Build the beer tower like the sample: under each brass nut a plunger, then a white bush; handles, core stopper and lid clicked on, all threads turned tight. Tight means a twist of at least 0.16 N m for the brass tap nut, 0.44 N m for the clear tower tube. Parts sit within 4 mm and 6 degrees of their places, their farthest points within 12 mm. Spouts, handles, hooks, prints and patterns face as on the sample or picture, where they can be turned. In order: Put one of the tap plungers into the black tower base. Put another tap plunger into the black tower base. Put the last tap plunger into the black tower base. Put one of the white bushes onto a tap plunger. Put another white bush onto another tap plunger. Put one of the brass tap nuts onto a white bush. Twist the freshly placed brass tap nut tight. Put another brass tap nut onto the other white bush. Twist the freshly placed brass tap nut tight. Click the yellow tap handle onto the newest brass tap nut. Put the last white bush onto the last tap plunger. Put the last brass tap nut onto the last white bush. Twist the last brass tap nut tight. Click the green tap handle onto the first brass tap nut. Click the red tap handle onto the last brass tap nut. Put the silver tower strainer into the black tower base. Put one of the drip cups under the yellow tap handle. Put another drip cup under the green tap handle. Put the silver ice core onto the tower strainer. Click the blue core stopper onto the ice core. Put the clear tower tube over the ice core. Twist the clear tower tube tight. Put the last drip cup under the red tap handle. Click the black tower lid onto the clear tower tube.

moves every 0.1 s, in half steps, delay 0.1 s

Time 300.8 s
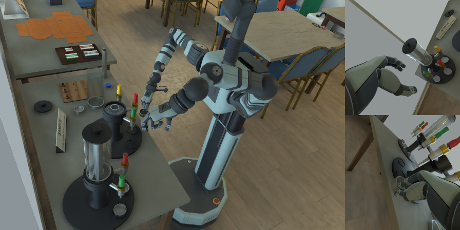C541 R504782573494599484466483408000t513534605i520544606m506544606r491536547e535691651 L514661415500600500599500513055t513495604i520427605m506427606r492466555e601626444

hold
hold
R502500472500502500500
R505502444500504500500
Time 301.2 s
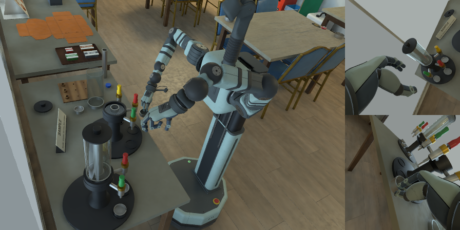C541 R504782573494599485465483408000t514533605i521544606m506544606r491536547e532690649 L514661415500600500599500513055t513495604i520427605m506427606r492466555e600626444

R503502422500512500500e363476410
R504502408500518500500
R509500394498526500500
R509496390496532502500
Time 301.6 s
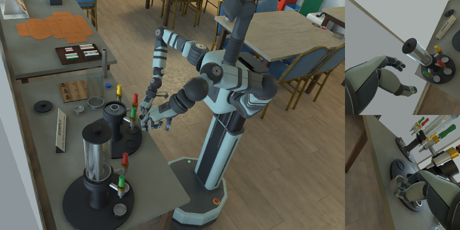C541 R504783556493599486457484411000t514533605i521544606m506544606r491536547e506689629 L514661415500600500599500513055t513495604i520427605m506427606r492466555e600626444

R509494396496536502500
R506496406498538502500
R499502414498540502500
R495508421498540502500
